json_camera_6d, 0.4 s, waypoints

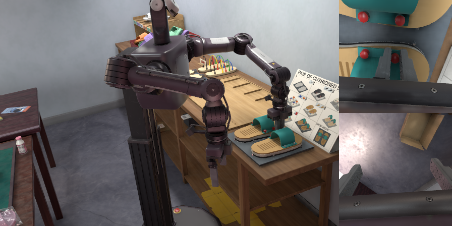R 163 192 1174, 12 90 42, 33 -44 83, 110. L 543 83 1771, 12 90 42, 93 -25 27, 13. Base. Camera 953, -13 -90 -42
{"right": {"position": [0.163, 0.192, 1.174], "rotation": [-0.935, -0.037, 0.352, 0.331, -0.440, 0.835], "gripper": 0.110}, "left": {"position": [0.543, 0.083, 1.771], "rotation": [-0.350, -0.356, 0.866, 0.929, -0.253, 0.272], "gripper": 0.013}, "base": [0.000, 0.000, 0.000]}

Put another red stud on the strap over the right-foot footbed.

{"right": {"position": [0.163, 0.193, 1.174], "rotation": [-0.936, -0.038, 0.351, 0.331, -0.439, 0.835], "gripper": 0.110}, "left": {"position": [0.543, 0.088, 1.772], "rotation": [-0.348, -0.357, 0.867, 0.929, -0.254, 0.268], "gripper": 0.008}, "base": [0.000, 0.000, 0.000]}
